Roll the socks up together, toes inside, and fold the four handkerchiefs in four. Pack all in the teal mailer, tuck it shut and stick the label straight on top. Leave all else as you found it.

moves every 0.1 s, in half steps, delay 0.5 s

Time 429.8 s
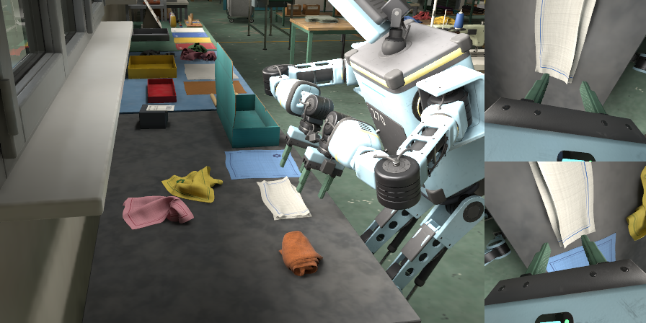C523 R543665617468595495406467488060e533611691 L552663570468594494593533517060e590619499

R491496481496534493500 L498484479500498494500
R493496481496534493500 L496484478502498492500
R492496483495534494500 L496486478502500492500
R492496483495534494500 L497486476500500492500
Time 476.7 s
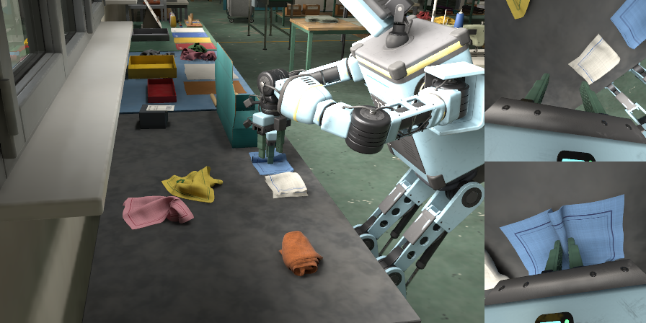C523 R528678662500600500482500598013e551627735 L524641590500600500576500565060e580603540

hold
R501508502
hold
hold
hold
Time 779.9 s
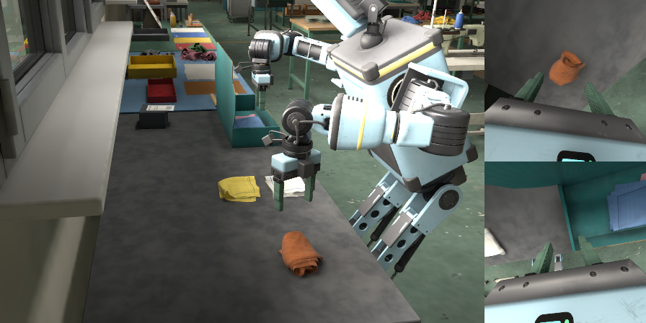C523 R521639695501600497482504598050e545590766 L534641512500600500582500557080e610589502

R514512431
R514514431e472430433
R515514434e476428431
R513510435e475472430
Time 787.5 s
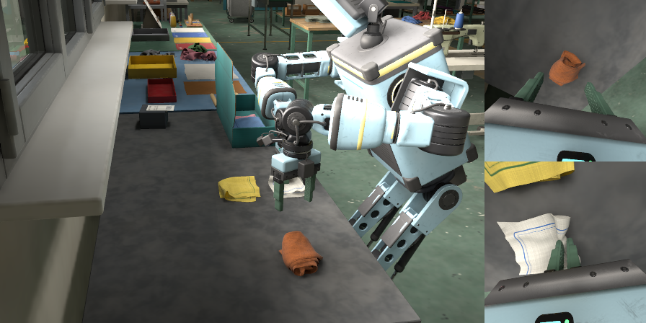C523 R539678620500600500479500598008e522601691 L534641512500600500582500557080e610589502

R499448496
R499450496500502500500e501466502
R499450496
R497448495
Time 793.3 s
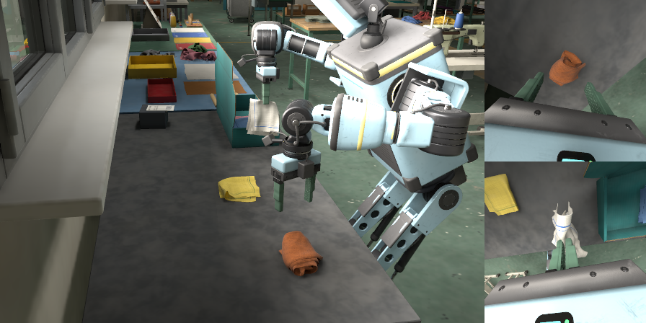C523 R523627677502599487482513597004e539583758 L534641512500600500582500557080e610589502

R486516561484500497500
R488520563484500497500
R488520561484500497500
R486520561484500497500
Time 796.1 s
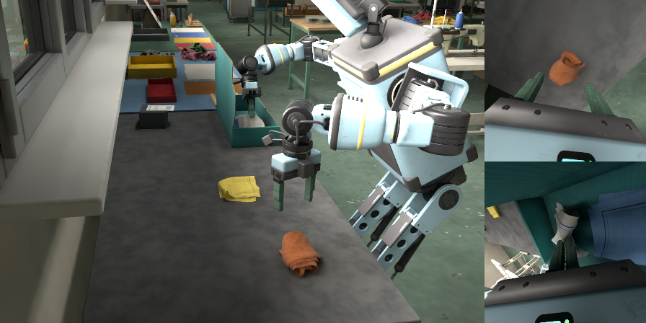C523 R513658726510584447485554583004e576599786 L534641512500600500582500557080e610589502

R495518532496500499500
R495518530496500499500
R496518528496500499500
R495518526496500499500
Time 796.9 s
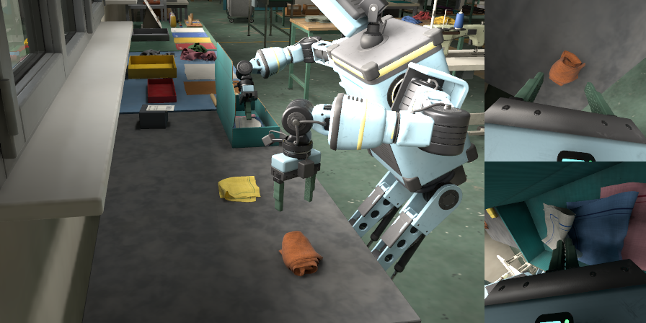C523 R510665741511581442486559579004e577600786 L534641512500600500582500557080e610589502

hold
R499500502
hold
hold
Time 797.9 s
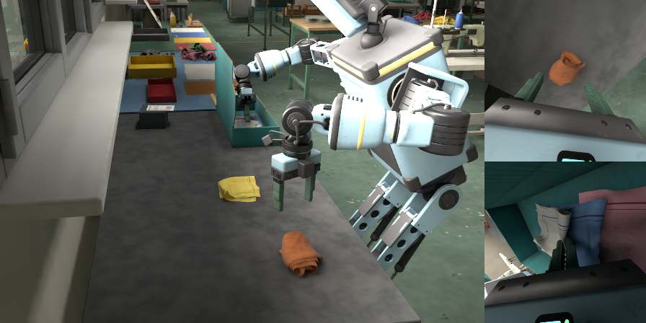C523 R509670747511579439486562577004e575601785 L534641512500600500582500557080e610589502

R498490506502500501500
R498476506510502503500
R499460504516502503500
R499452504520500504500
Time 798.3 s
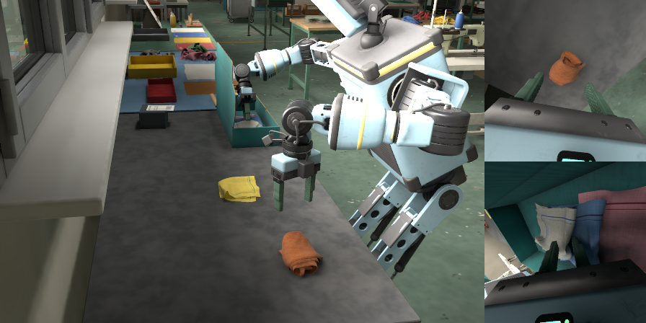C523 R509669748511579440486561578034e575601785 L534641512500600500582500557080e610589502

R498450506520500504500
R498450506520500504500
R500450500520500504500
R506452481520500502500
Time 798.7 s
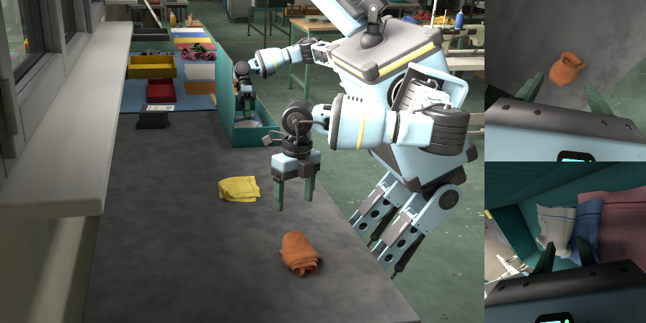C523 R509665749509582444486557581041e577599786 L534641512500600500582500557080e610589502

R509452461522500502500
R510452453524500505500
R512452451524500505500
R512452451524500505500
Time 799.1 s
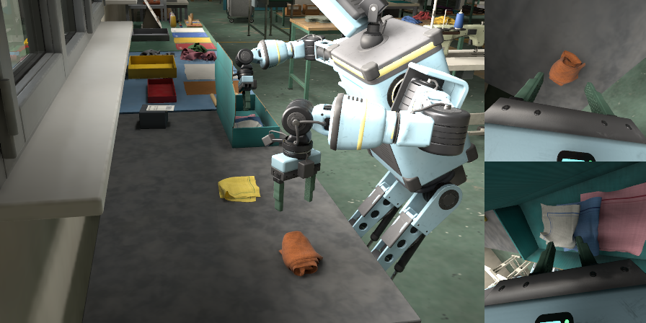C523 R509654750507590457484543589041e580597787 L534641512500600500582500557080e610589502

R511456455522500502500
R508472471512500501500
hold
R500500500500498500500
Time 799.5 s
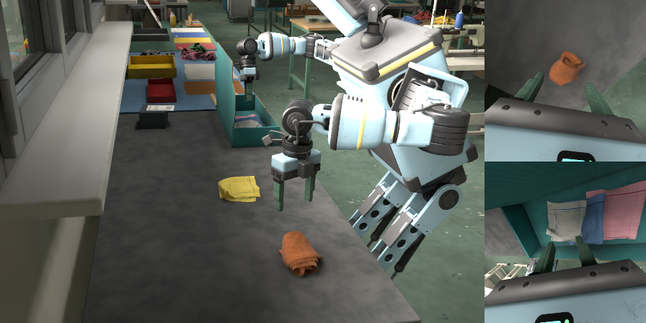C523 R511644742504596474483527595041e578596786 L534641512500600500582500557080e610589502

hold
R499504498500500500494
R493524488504504499500
R487548480506506500493
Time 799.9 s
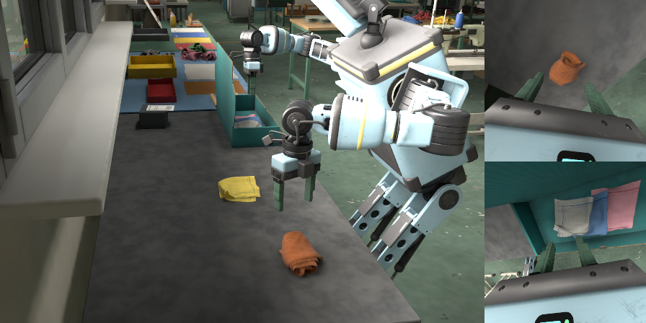C523 R513636734502599486483514598041e573596785 L534641512500600500582500557080e610589502

R484558475508508500500
R484558475510510501494
R484558475510510501500e467508484
R484558475508508500494
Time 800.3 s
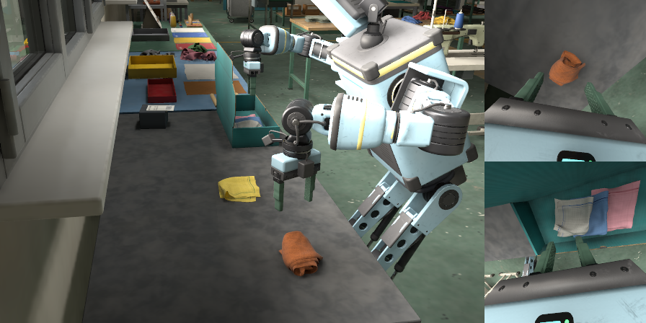C523 R513637734502599487483513598035e572596784 L534641512500600500582500557080e610589502

R484556475508508502500
R486558477508508502500
R492550485
R498542493502502501500
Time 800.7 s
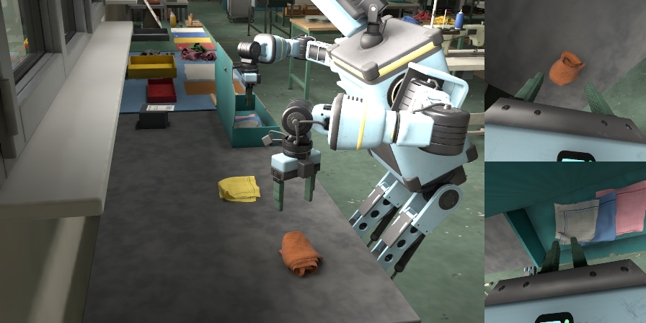C523 R509649729501600494489506599021e565599781 L534641512500600500582500557080e610589502

R501540498
R500538500
R502538501
R502536499
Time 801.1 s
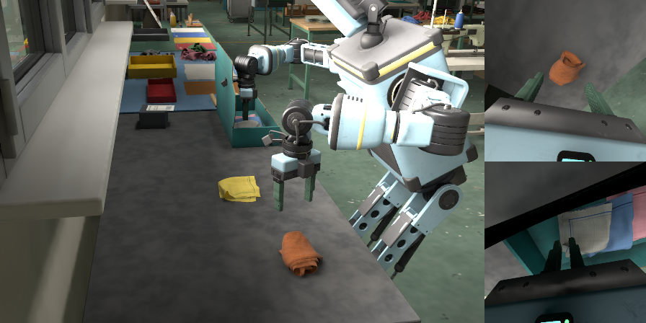C523 R506662724501600500495501600015e559602778 L534641512500600500582500557080e610589502

R513522500
R525506499
R531500501
R530500503
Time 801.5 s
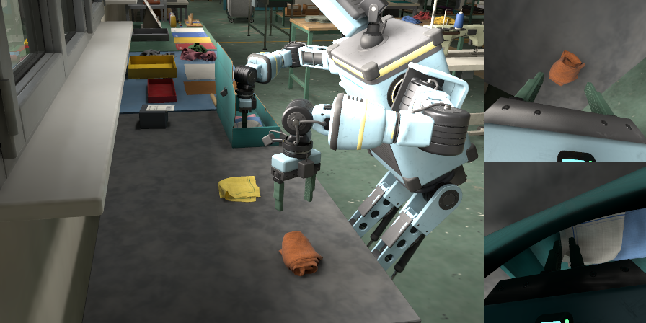C523 R506669723501600500496500600015e559604777 L534641512500600500582500557080e610589502

R531500501
R531500501
R527500502
R522502502
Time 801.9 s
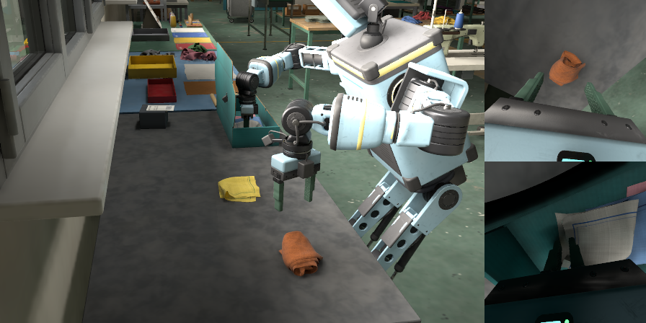C523 R509674723500600500496500600015e560605778 L534641512500600500582500557080e610589502

R520502502
R520502502
R520502502
R520502502
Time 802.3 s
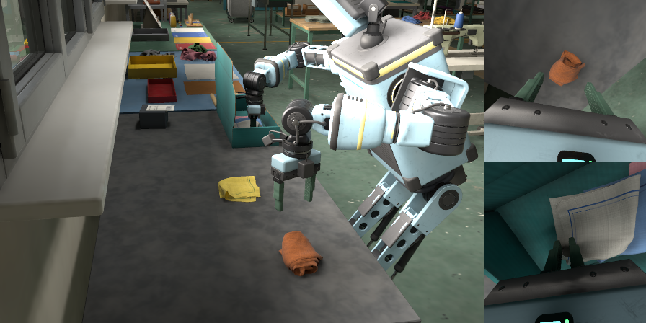C523 R516674723500600500496500600015e564604780 L534641512500600500582500557080e610589502

R512502501
R504502501
hold
R500496500500500500503
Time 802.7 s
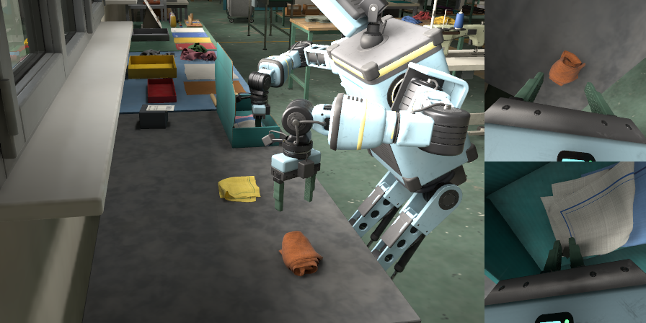C523 R521675724500600500496500600015e568604782 L534641512500600500582500557080e610589502

R502474501
R504450501500500500504
R502438501
R501436498500498500507
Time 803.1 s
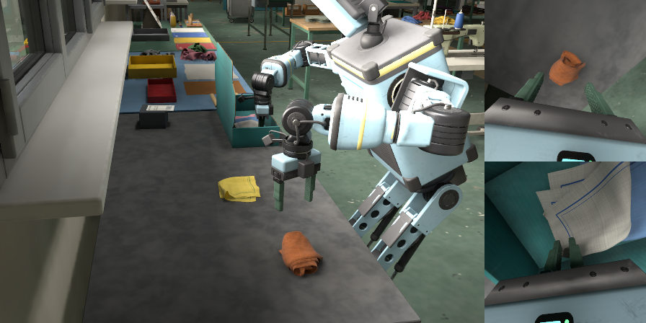C523 R523675724500600500496500600015e569604783 L534641512500600500582500557080e610589502

R496432486500494500500
R491430474501490498506e474484490
R487428467501488498500
R485426466500488500507
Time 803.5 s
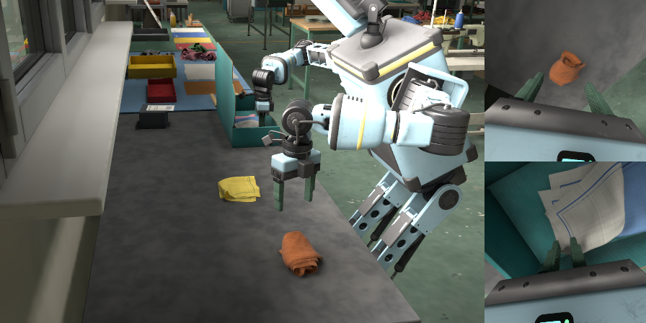C523 R524668724500600500496500600020e570601783 L534641512500600500582500557080e610589502

R486428469500488500500
R488434471500490500500
R491460481500494500500
R496486493
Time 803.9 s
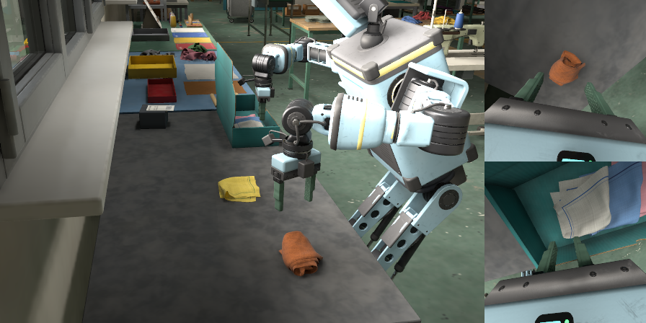C523 R522653721500600500490500600033e566598782 L534641512500600500582500557080e610589502

hold
hold
hold
hold
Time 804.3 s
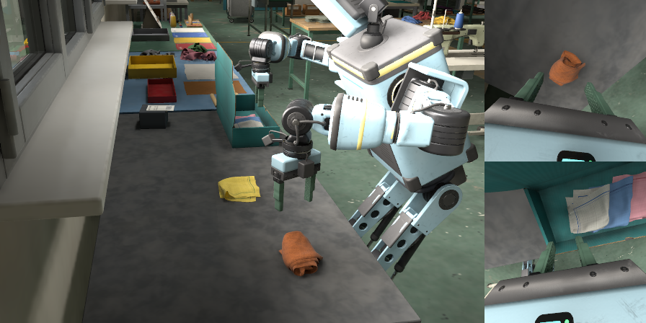C523 R520639715500600500483500598040e560596778 L534641512500600500582500557080e610589502

R500502500
hold
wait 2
R501508504500484500500
R504516509500470500500
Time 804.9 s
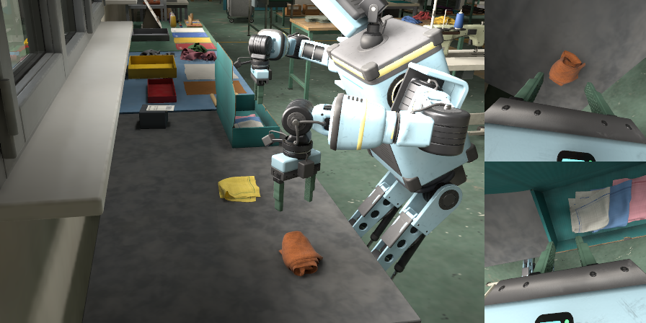C523 R519638714500600500482500598040e559596778 L534641512500600500582500557080e610589502

R507520512500466500500
R507518512500466500500
R505518512500466500500
R505518512500466500500
R505518512500466500500
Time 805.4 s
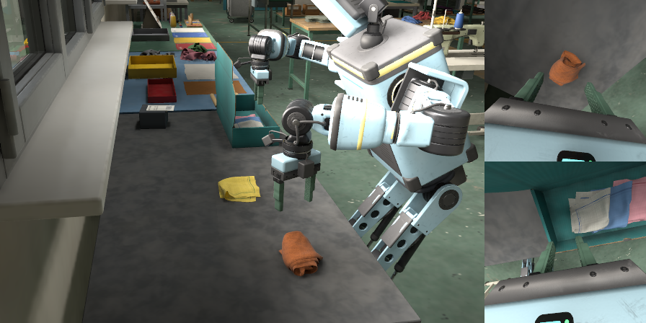C523 R519638714500600500477500597040e559596778 L534641512500600500582500557080e610589502

R505520512500466500500
R505520512500466500500
R505518512500466500500
R505518510502466501500
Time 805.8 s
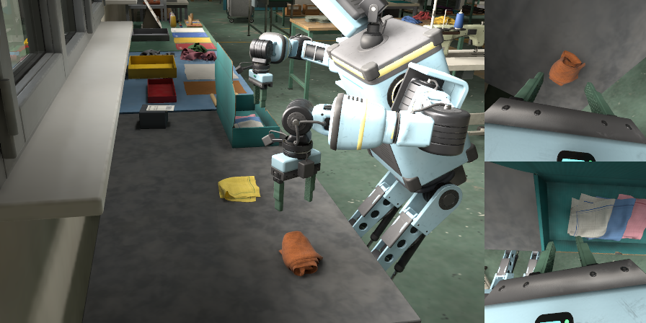C523 R520643717500600500453500588040e562597780 L534641512500600500582500557080e610589502

R505518510502464501500
R505518512500464500500
R505518512500466500500
R505518512500466500500
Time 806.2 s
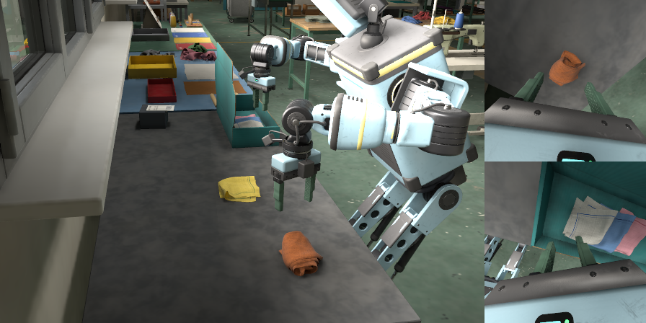C523 R522647720500600500430501571040e566598782 L534641512500600500582500557080e610589502

R505520510500466500500
R504520507500470500500
R503522505500472500500
R503524505500472500500
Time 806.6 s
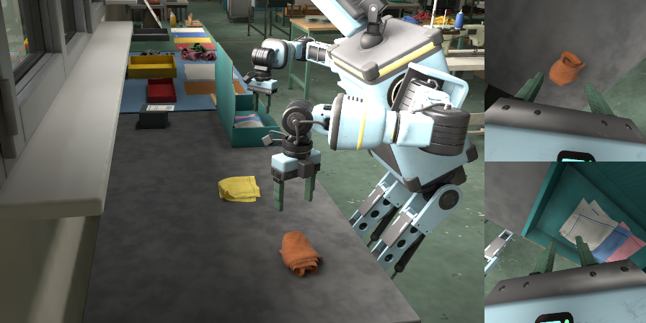C523 R523651722500600500413500550040e569599783 L534641512500600500582500557080e610589502

R503524505500472500500
R503522505500472500500
R503522505500470500500
R503522503500470500500
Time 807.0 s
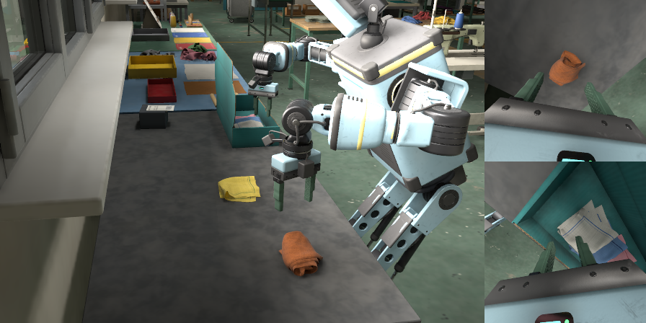C523 R524655724500600500405500530040e571599784 L534641512500600500582500557080e610589502

R503524503502474501500
R501526502502484501500
R502528501
R500530500
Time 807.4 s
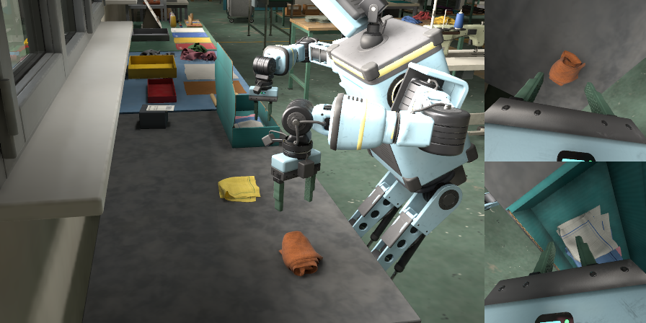C523 R524660725501600500400501509040e572600784 L534641512500600500582500557080e610589502

R500532500e494498498
R500532500
R500526500
R502518501
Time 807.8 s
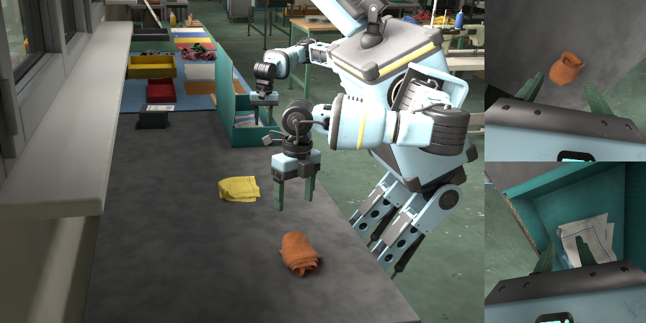C523 R525666725501600501401501490040e572601784 L534641512500600500582500557080e610589502

hold
hold
R500500500500500500492
hold
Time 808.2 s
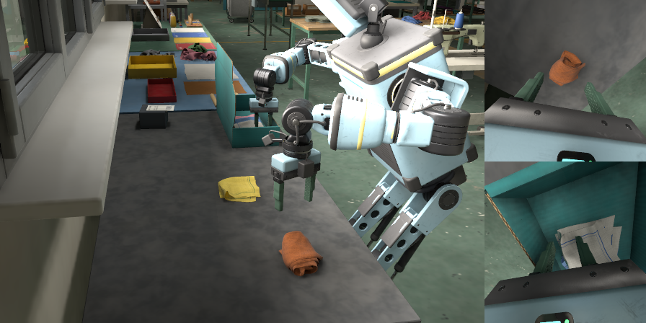C523 R525673725501600500401501490040e571602784 L534641512500600500582500557080e610589502

hold
hold
R500500500500500500492
hold
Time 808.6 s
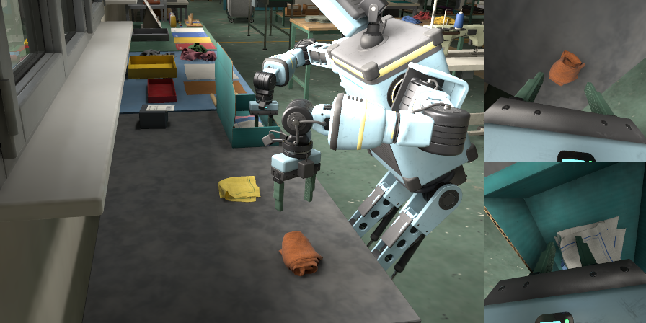C523 R525674725501600500400501490040e571602784 L534641512500600500582500557080e610589502

R500500500500500500492
hold
R500500500500500500492
hold
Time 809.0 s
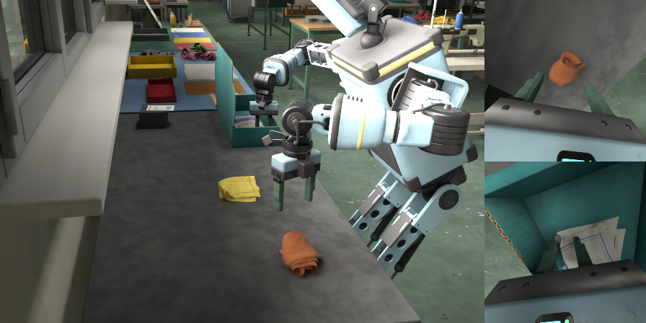C523 R525674725501600500400501490026e571602784 L534641512500600500582500557080e610589502

R500500500500500500503
hold
R500500500500500500495
hold
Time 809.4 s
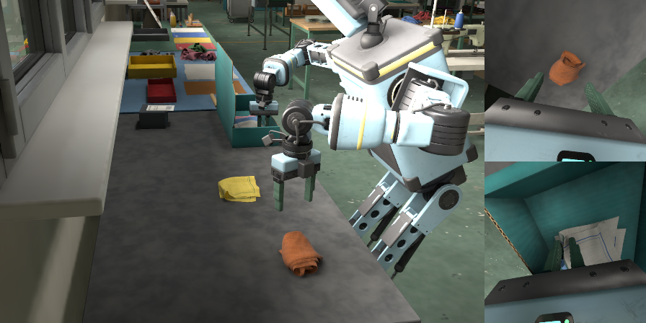C523 R525674725501600500400501490016e571602784 L534641512500600500582500557080e610589502

hold
hold
hold
R500500500500500500490
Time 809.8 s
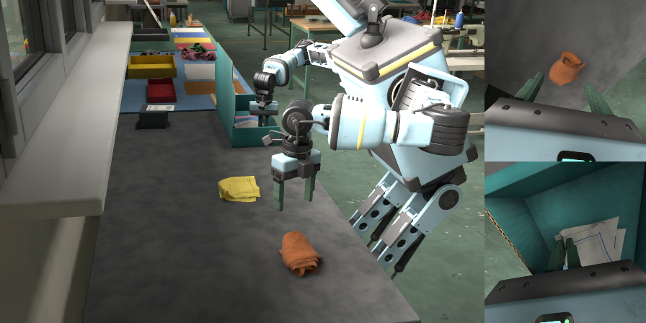C523 R525674725501600500400501490009e571602784 L534641512500600500582500557080e610589502

hold
R494500500500504500500
R485500502500506500500
R482500503500506500500
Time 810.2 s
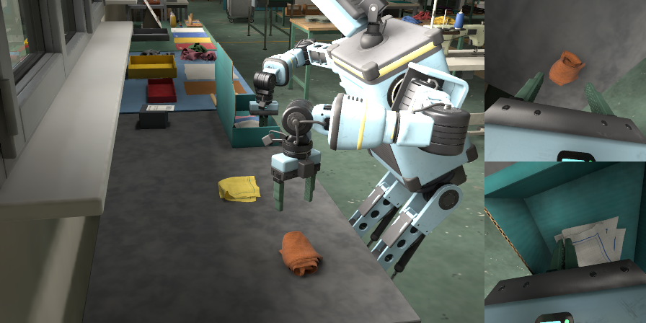C523 R525674725501600500400501490003e571602784 L534641512500600500582500557080e610589502

R483500501500506500500
R483500501500508500500
R483500501500508500500
R482500503500506500500
R483500501500506500510
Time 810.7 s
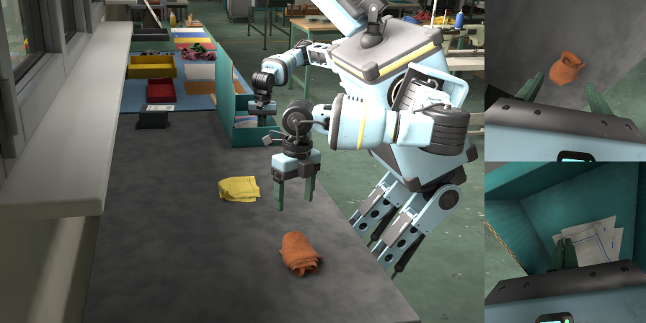C523 R523674726501600500400501493003e570602783 L534641512500600500582500557080e610589502

R489500501499504502507
hold
hold
hold
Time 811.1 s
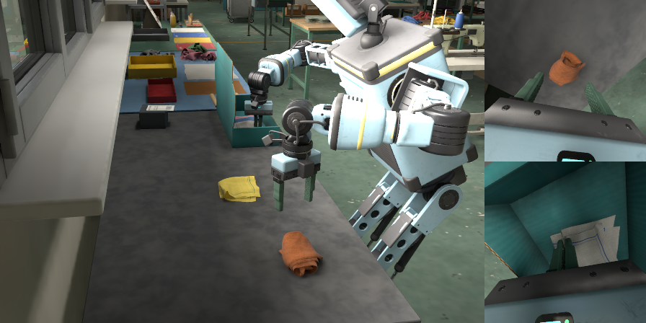C523 R519674726501600500400501498003e568603782 L534641512500600500582500557080e610589502

hold
R500500500500500500511
hold
hold
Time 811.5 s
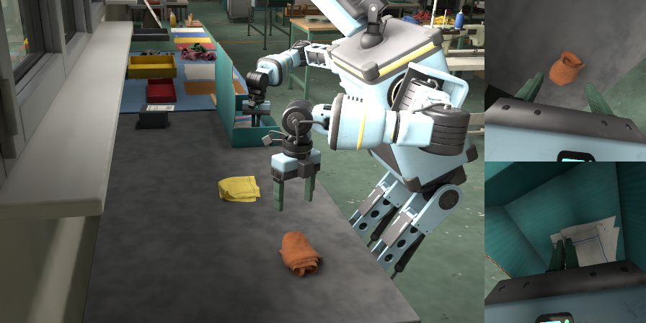C523 R517674726500600500400500500009e567603782 L534641512500600500582500557080e610589502

hold
R500500500500500500510
hold
R500494500
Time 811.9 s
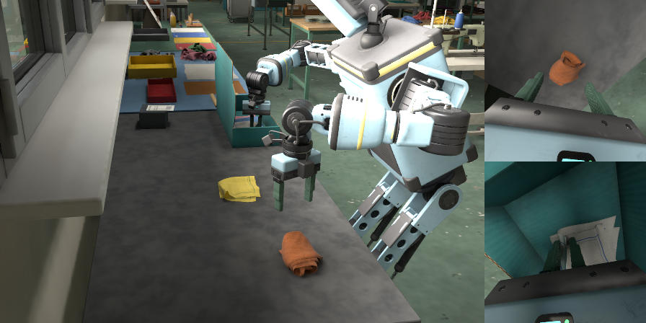C523 R517674726500600500400500500020e567603782 L534641512500600500582500557080e610589502

R500470500500504500500
R500444500500508500500
R498432499500510500500
R499434498501512498503
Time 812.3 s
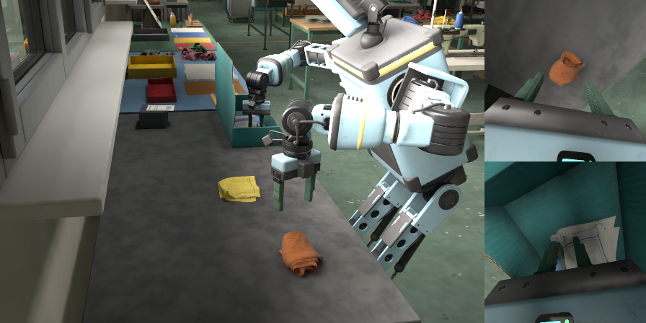C523 R518674726500600500400500500030e567603782 L534641512500600500582500557080e610589502

R500442485501520498500
R502450471500530500504
R502454465500534500500
R502454463498534499500
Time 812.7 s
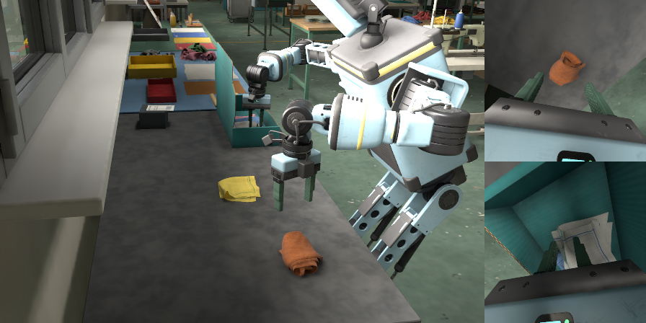C523 R517666726500600500400500504030e568602782 L534641512500600500582500557080e610589502

R504454464498534499500
R502454465500534500505
R502454465500534500500
R501458467500532500500e470486481
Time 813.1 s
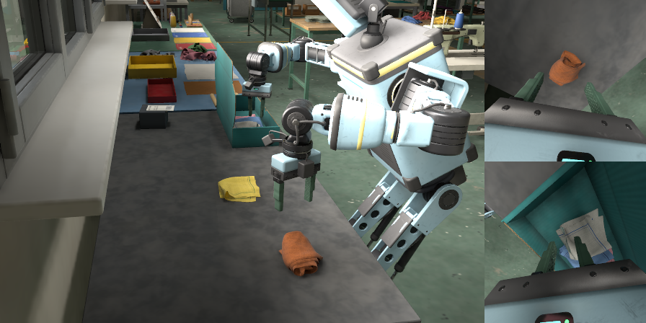C523 R518654722500600500402500522035e566599782 L534641512500600500582500557080e610589502

R502474480501520498500e484486491
R500490494
hold
hold
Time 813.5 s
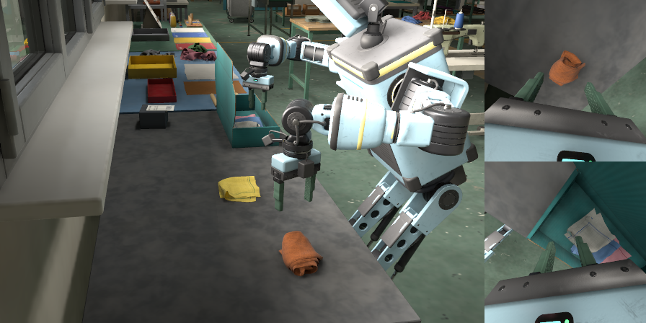C523 R518642714500600500413500549040e559598778 L534641512500600500582500557080e610589502

R500518513500488500500
R501534525499478502500
R499542531499474502500
R499540531500474500500
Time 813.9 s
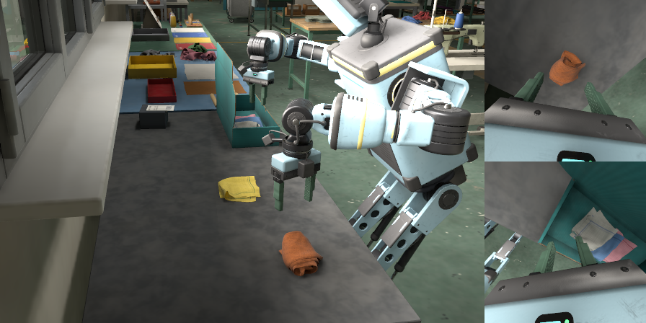C523 R518639711501600500417500556040e556596776 L534641512500600500582500557080e610589502

R499540531500474500500
R499540531500474500500
R502542530500474500500
R500540527500474500500
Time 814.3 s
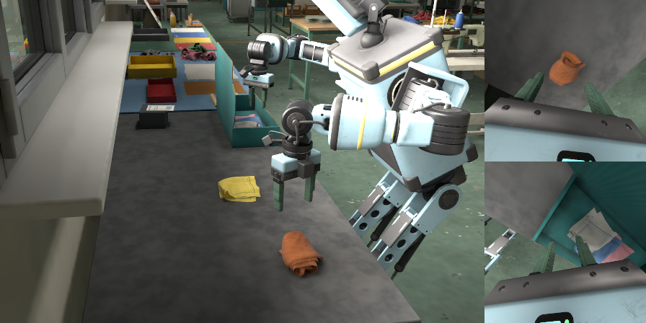C523 R518645715500600500411500545040e560597778 L534641512500600500582500557080e610589502

R498540520500480500500
R499540510500486500500
R500540506500488500500
R498540506502488501500
